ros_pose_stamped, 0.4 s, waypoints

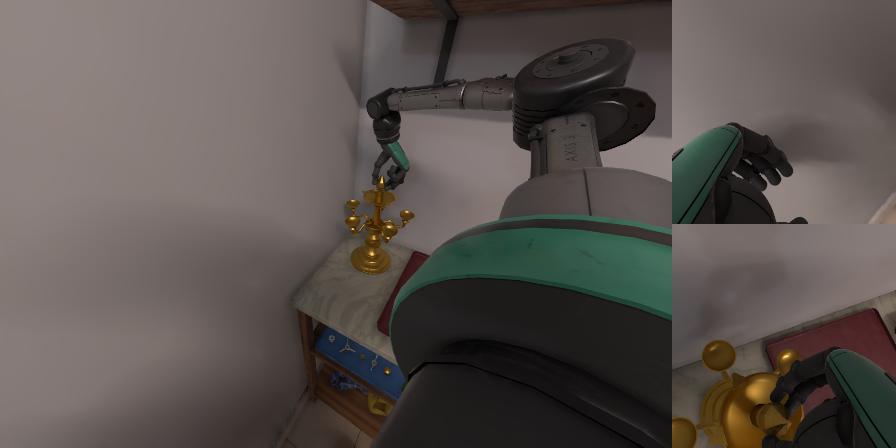R 405 -613 320, 28 20 -94, -62 -71 -33, 27, tips 15 25 124, 25 69 126, 6 65 126, -10 43 56, -22 41 51. L 267 230 -13, -3 4 -100, -100 5 3, 39, tips 15 -20 124, 21 -74 125, 4 -74 126, -12 -75 122, -28 -76 109. Base. Head -46 34. Camera 70 -63 604, 57 -59 -57, -72 -70 1
right_pose: {position: {x: 0.4052, y: -0.6134, z: 0.3197}, orientation: {x: -0.920, y: 0.350, z: -0.099, w: 0.144}}
right_gripper: {position: 0.0267}
right_thumb: {thumb_x: 0.0149, thumb_y: 0.0252, thumb_z: 0.1243}
right_index: {index_x: 0.0251, index_y: 0.0685, index_z: 0.1258}
right_middle: {middle_x: 0.0059, middle_y: 0.0652, middle_z: 0.1262}
right_ring: {ring_x: -0.0101, ring_y: 0.0425, ring_z: 0.0561}
right_little: {little_x: -0.0216, little_y: 0.0414, little_z: 0.0512}
left_pose: {position: {x: 0.2674, y: 0.2302, z: -0.0131}, orientation: {x: -0.690, y: 0.723, z: 0.027, w: 0.003}}
left_gripper: {position: 0.0390}
left_thumb: {thumb_x: 0.0148, thumb_y: -0.0196, thumb_z: 0.1243}
left_index: {index_x: 0.0210, index_y: -0.0736, index_z: 0.1254}
left_middle: {middle_x: 0.0041, middle_y: -0.0736, middle_z: 0.1255}
left_ring: {ring_x: -0.0124, ring_y: -0.0746, ring_z: 0.1217}
left_little: {little_x: -0.0276, little_y: -0.0765, little_z: 0.1092}
base: {forward: 0.0000, left: 0.0000, turn_left: 0.000}
head: {pan: -0.798, tilt: 0.595}

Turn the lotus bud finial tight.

right_pose: {position: {x: 0.4063, y: -0.6135, z: 0.3206}, orientation: {x: -0.922, y: 0.346, z: -0.098, w: 0.143}}
right_gripper: {position: 0.0473}
right_thumb: {thumb_x: 0.0153, thumb_y: 0.0158, thumb_z: 0.1241}
right_index: {index_x: 0.0243, index_y: 0.0782, index_z: 0.1252}
right_middle: {middle_x: 0.0060, middle_y: 0.0792, middle_z: 0.1247}
right_ring: {ring_x: -0.0101, ring_y: 0.0398, ring_z: 0.0608}
right_little: {little_x: -0.0216, little_y: 0.0402, little_z: 0.0548}
left_pose: {position: {x: 0.2677, y: 0.2302, z: -0.0132}, orientation: {x: -0.690, y: 0.723, z: 0.027, w: 0.003}}
left_thumb: {thumb_x: 0.0148, thumb_y: -0.0193, thumb_z: 0.1245}
left_index: {index_x: 0.0209, index_y: -0.0738, index_z: 0.1255}
left_middle: {middle_x: 0.0041, middle_y: -0.0737, middle_z: 0.1252}
left_ring: {ring_x: -0.0125, ring_y: -0.0750, ring_z: 0.1217}
left_little: {little_x: -0.0275, little_y: -0.0766, little_z: 0.1091}
base: {forward: -0.0001, left: 0.0000, turn_left: 0.000}
